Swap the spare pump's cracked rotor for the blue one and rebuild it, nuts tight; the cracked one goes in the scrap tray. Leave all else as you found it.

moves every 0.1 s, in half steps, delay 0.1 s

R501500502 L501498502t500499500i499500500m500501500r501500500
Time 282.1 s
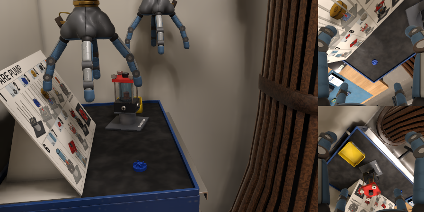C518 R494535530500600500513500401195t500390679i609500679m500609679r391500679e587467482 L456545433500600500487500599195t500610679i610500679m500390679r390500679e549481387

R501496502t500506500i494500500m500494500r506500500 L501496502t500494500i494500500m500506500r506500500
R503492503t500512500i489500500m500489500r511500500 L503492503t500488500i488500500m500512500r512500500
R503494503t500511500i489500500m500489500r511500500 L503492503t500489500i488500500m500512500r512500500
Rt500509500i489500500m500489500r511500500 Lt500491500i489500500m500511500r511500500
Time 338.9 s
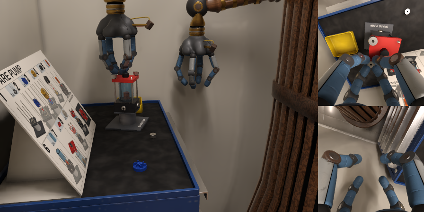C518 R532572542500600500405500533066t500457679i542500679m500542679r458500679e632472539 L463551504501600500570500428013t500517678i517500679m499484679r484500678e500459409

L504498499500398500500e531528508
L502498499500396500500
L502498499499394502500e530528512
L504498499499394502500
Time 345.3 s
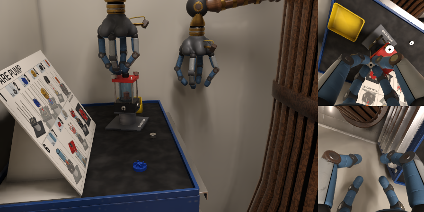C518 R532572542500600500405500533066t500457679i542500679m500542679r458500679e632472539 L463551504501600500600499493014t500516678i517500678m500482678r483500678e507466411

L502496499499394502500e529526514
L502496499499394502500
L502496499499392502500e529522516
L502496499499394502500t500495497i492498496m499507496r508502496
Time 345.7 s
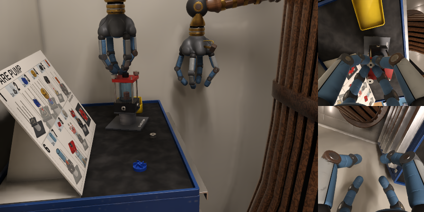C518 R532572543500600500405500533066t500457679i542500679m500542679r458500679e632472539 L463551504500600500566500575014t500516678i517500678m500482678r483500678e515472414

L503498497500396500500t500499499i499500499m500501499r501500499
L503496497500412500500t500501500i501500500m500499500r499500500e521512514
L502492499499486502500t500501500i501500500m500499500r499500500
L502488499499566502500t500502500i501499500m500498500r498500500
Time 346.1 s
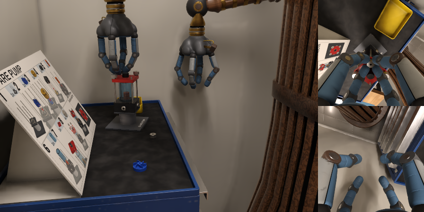C518 R532572543500600500405500533066t500457679i542500679m500542679r458500679e632472539 L463550504501600500516500599017t500518678i519501679m500481678r482500678e520475417

L503488497500602500500t500502500i502500500m500498500r497500500e467480483
L503492497500608500500t500504500i503500500m500497500r496500500e462474479
L501496498500608500500t500504500i504500500e463474482
L502496499500606500500
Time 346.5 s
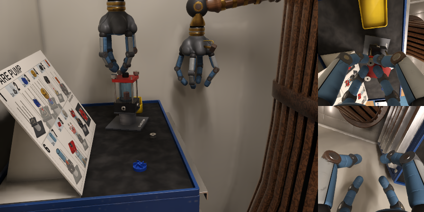C518 R532572542500600500405500533066t500457679i542500679m500542679r458500679e632472539 L463549504500600500579500562022t500521678i521500679m500478678r479500678e514472413

L502498499501606498500r498500501e464470486
L502498499501606498500t500501501m500499501
L503498497500606500500
L503498497500604500500e465466491
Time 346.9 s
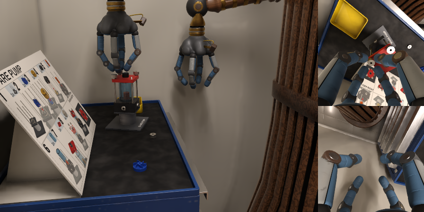C518 R532572543500600500405500533066t500457679i542500679m500542679r458500679e632472539 L463549504500600500599500485027t500523679i523500679m500477679r477500679e507466410

L501498496501602498500
L501498498501602498500
L502498499500602500500e466466497
L502496499500602500500
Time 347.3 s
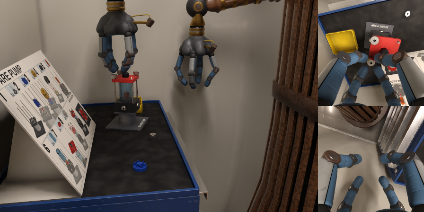C518 R532572542500600500405500533066t500457679i542500679m500542679r458500679e632472539 L463549504500600500559500419027t500524679i523500679m500476679r477500679e500459409

L502496499501602498500
L502498499501602498500e471462500
L503498497500600500500
L503498497500600500500
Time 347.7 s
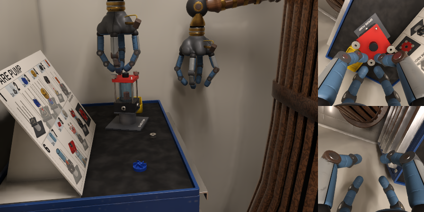C518 R532572542500600500405500533066t500457679i542500679m500542679r458500679e632472539 L463549504500600500485500401027t500524679i523500679m500476679r477500679e493451408

L502498499500602500500e476464506
L502498499500602500500
L502496499500600500500
L503498497501598498500e481468507
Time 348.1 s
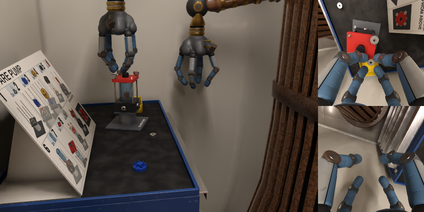C518 R532572542500600500405500533066t500457679i542500679m500542679r458500679e632472539 L463549504500600500420500440027t500524679i523500679m500476679r477500679e488444409

L503498497500598500500
L502500499502598501500
L504502499500598500500t500497500i498500500m500503500r503500500e487474511
L503506497500598500500t500494500i495500500m500506500r505500500
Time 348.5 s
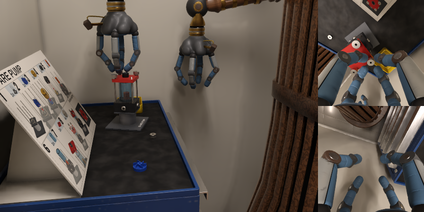C518 R532572542500600500405500533066t500457679i542500679m500542679r458500679e632472539 L463549504500600500402500520026t500523679i523500679m500477679r477500679e483436411

L502506499500596500500r506500500e488476513
L502506499500574500500t500494500i495500500m500506500r506500500
L502500499500536500500t500499500i494500500m500506500r506500500
Lt500501499m500502499r506500499
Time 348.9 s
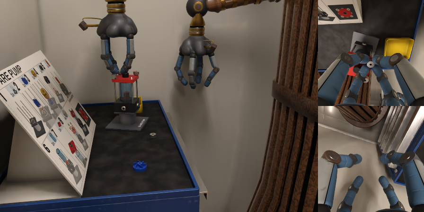C518 R532572543500600500405500533066t500457679i542500679m500542679r458500679e632472539 L463550504500600500425500566016t500517680i519500679m500482680r482500680e482433413

Lt500496497i495500497m500506496r505500497
Lt500491496i490500493m500511493r510500493
L502500499500478500500t500488494i485499490m500516490r515500490
L502498499500438500500m500516491r516500491
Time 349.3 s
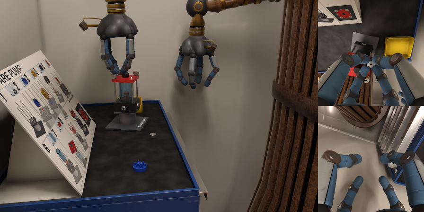C518 R532572542500600500405500533066t500457679i542500679m500542679r458500679e632472539 L463550504500600500424500565014t500516679i517501679m500483679r484500679e482433413

L503498497502410501500r515500492e511520490
L503498497502402501500t500490495
L503498497500402500500
L505498497500402500500e514526495
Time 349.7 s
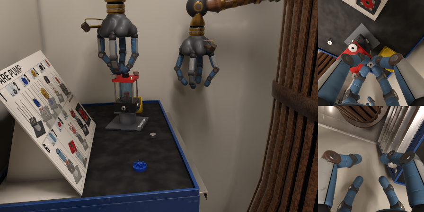C518 R532572542500600500405500533066t500457679i542500679m500542679r458500679e632472539 L463551504500600500400500495013t500516679i517500678m500483679r484500679e485439411

L504498499500402500500
L504498499500402500500
L504498499500404500500
L504498499500404500500e517526498
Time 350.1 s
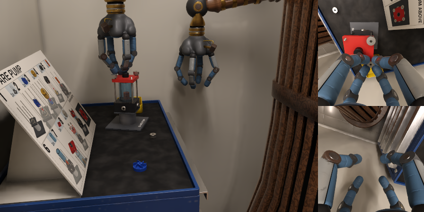C518 R532572542500600500405500533066t500457679i542500679m500542679r458500679e632472539 L463551504500600500424500435013t500516679i517500678m500483679r484500679e488444409

L504498499500400500500
L504498499500398500500
L504498499500398500500t500489494i487500493e525532500
L504498499500398500500
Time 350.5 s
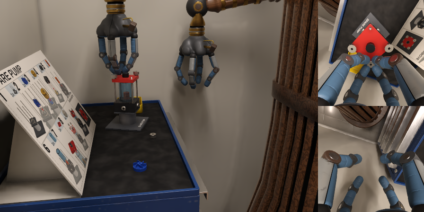C518 R532572542500600500405500533066t500457679i542500679m500542679r458500679e632472539 L463551504500600500490500401013t500516679i517500678m500483679r484500679e493451408

L504498499500398500500
L504498499500398500500e526530505
L504498499500398500500
L504498501500400500500
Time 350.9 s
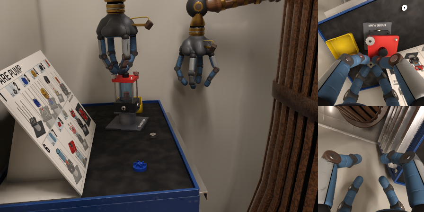C518 R532572542500600500405500533066t500457679i542500679m500542679r458500679e632472539 L463550504501600500563500422013t500516679i517500678m500483679r484500679e499458409

L504498501499400502500e531530508
L504498499499396502500
L502498499500394500500e532528511
L502498501500394500500
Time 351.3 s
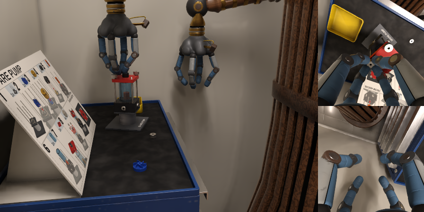C518 R532572542500600500405500533066t500457679i542500679m500542679r458500679e632472539 L463550504501600500599499490013t500516679i517500678m500483679r484500679e506465410

L502498501499394502500e532526513
L502498499499394502500t500489494r515499492
L502498499499394502500
L502498499499394502500t500492495i491499495m500511494r510499494e529520514
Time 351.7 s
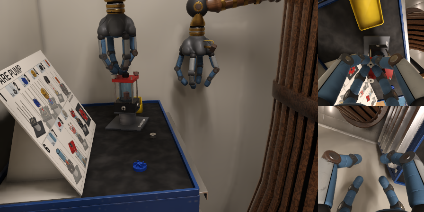C518 R532572542500600500405500533066t500457679i542500679m500542679r458500679e632472539 L463550504501600500576499565013t500516679i517500678m500483679r484500679e513471413

L502498499499396502500t500498499i497500499m500503499r503500499
L502498499499402502500t500501500i501500500m499500500r500501500
L502494499499468502500t500501500m500499500r499500500
L502490499501554502500t500502499i502500499m500499499r499500499e480486489
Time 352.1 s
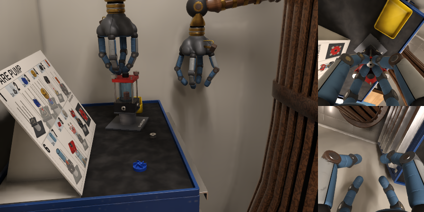C518 R532572543500600500405500533066t500457679i542500679m500542679r458500679e632472539 L463550504501600500515500599016t500517679i519500679m500482680r483500680e520475417

L501488498502598501500i502500499m500498499r498500499e466478479
L501490496500608500500t500506500i505500499m500495499r493500499e463476482
L502494499500608500500i504500501m500495500e465476484
L502496499500606500500i503500501r495500500
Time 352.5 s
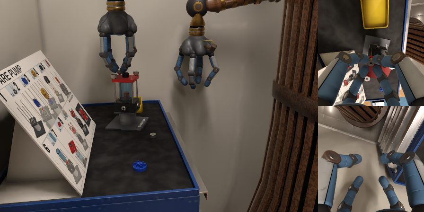C518 R532572542500600500405500533066t500457679i542500679m500542679r458500679e632472539 L463548504500600500582500557025t500522678i522500678m500478679r478500678e513471413

L504498499500606500500r498500501e464470486
L503498497500606500500
L503498497501606498500
L503498497501604498500r501500500e463466492
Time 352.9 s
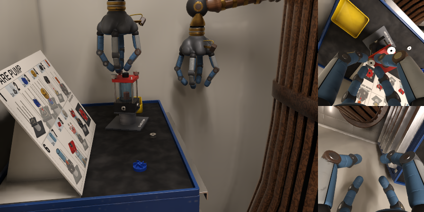C518 R532572543500600500405500533066t500457679i542500679m500542679r458500679e632472539 L463548504499600500599501489028t500523679i523500679m500476679r476500679e507466410

L501498496500602500500
L501498498500602500500
L502498501501602498500e465464499
L502496499500602500500
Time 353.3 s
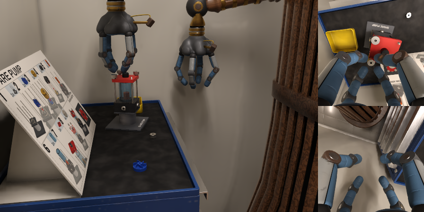C518 R532572542500600500405500533066t500457679i542500679m500542679r458500679e632472539 L463549504500600500562500422028t500523679i523500679m500476679r476500679e500459408

L503496497500602500500
L505498497500602500500e470464502
L502498499500602500500
L502498499500602500500
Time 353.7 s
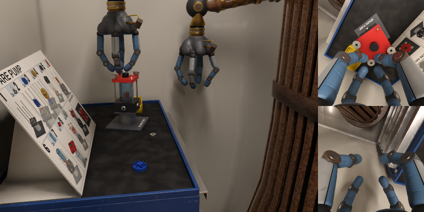C518 R532572542500600500405500533066t500457679i542500679m500542679r458500679e632472539 L463548504499600500489500401028t500523679i523500679m500476679r476500679e493451408

L502498499501600498500e476464506
L503498497500598500500
L503496497500596500500
L504498499500598500500e481468509
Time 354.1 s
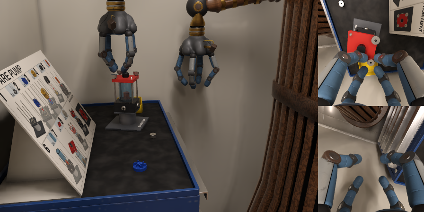C518 R532572542500600500405500533066t500457679i542500679m500542679r458500679e632472539 L463548504500600500423500436028t500523679i523500679m500476679r476500679e488444409

L501498498500598500500
L502500499500596500500
L502502499500596500500i499500500m500501500r501500500e487474511
L503504497500598500500t500496500i495500500m500505500r505500500
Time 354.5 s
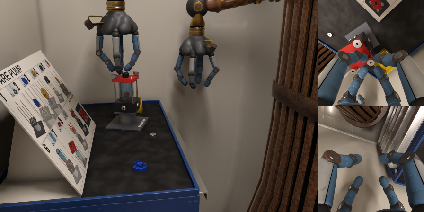C518 R532572542500600500405500533066t500457679i542500679m500542679r458500679e632472539 L463549504500600500400500504028t500523679i523500679m500476679r476500679e484438410

L503504497500598500500
L505506497500586500500t500496500i494500500m500505500r506500500e491482512
L502502499502548501500t500496501i494500500m500506500r506500500
Lt500496501i494500500m500506500r506500500
